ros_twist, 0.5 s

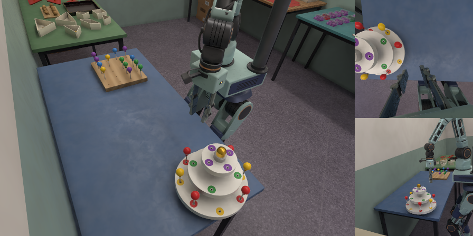R 274 222 193, 3 -1 -100, 30 -95 2, 40. Base. Camera 648 637 701, -40 -59 -70, -86 51 7

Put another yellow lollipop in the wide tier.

twist: {linear: {x: 0.096, y: -0.221, z: -0.023}, angular: {x: 0.02, y: 0.01, z: 0.12}}
gripper: {position: 0.040}
cmd_vel: {linear: {x: 0.000, y: 0.000}, angular: {z: 0.000}}
